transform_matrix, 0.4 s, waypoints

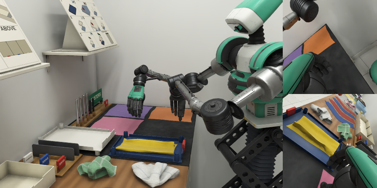R 521 -180 109, 1 0 -100, 26 96 0, 41, tips 15 18 124, 21 75 126, 4 75 125, -12 76 122, -28 77 109. L 324 -111 110, -1 0 -100, 27 96 0, 41, tips 15 -19 124, 21 -75 125, 4 -75 125, -13 -76 121, -28 -78 109. Base. Camera 582 1177 556, -5 -97 -25, -100 5 0
right matrix: -0.965 0.263 0.008 0.521 0.263 0.965 -0.005 -0.180 -0.009 -0.003 -1.000 0.109; gripper: 0.041; thumb: 0.015 0.018 0.124; index: 0.021 0.075 0.126; middle: 0.004 0.075 0.125; ring: -0.012 0.076 0.122; little: -0.028 0.077 0.109
left matrix: -0.962 0.271 -0.008 0.324 0.271 0.962 0.003 -0.111 0.008 0.001 -1.000 0.110; gripper: 0.041; thumb: 0.015 -0.019 0.124; index: 0.021 -0.075 0.125; middle: 0.004 -0.075 0.125; ring: -0.013 -0.076 0.121; little: -0.028 -0.078 0.109
base: 0.000 0.000 0.000

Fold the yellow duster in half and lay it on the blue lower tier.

right matrix: -0.965 0.263 0.001 0.519 0.263 0.965 -0.020 -0.173 -0.006 -0.019 -1.000 0.109; thumb: 0.015 0.019 0.124; index: 0.021 0.074 0.126; little: -0.028 0.078 0.109
left matrix: -0.962 0.271 -0.010 0.330 0.271 0.962 0.011 -0.104 0.012 0.008 -1.000 0.110; gripper: 0.043; thumb: 0.015 -0.018 0.124; ring: -0.013 -0.076 0.122
